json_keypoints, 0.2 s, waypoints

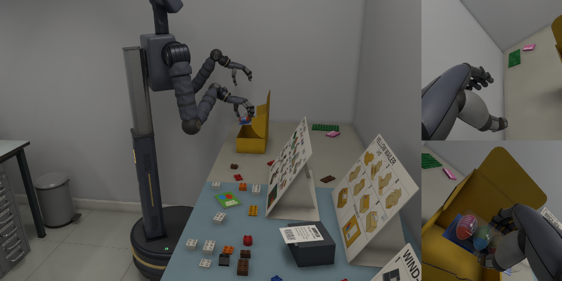R 438 -164 174, 27 -25 -93, 77 -53 37, 52, tips 15 12 124, 21 79 125, 4 79 125, -13 79 121, -27 78 109. L 523 71 313, 25 -7 -96, -93 25 -26, 72, tips 15 -4 125, 21 -91 125, 4 -91 125, -13 -91 122, -27 -93 108. Base. Camera -299 -1826 726, 28 89 -36, 95 -32 -5
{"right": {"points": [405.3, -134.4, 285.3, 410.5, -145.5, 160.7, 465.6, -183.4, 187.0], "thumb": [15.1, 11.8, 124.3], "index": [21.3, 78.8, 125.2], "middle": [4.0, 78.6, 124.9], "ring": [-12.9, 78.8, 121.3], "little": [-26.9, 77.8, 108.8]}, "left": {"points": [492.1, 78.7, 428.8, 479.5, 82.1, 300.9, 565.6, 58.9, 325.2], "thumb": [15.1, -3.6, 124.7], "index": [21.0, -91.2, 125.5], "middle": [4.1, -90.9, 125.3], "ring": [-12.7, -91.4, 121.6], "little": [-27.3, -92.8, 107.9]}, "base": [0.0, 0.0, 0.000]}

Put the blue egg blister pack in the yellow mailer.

{"right": {"points": [441.4, -165.9, 243.7, 437.7, -162.7, 120.4, 481.0, -199.0, 131.6], "thumb": [13.7, 31.0, 121.4], "index": [21.1, 70.3, 124.1], "middle": [4.2, 73.6, 123.9], "ring": [-12.9, 77.5, 121.9], "little": [-26.8, 76.4, 108.9]}, "left": {"points": [492.7, 78.2, 428.7, 479.9, 81.9, 300.8, 565.9, 58.4, 324.9], "thumb": [15.2, -3.3, 124.7], "index": [20.9, -91.2, 125.5], "middle": [4.1, -91.5, 125.3], "ring": [-12.7, -91.7, 121.6], "little": [-27.3, -92.8, 108.2]}, "base": [0.1, 0.0, 0.000]}
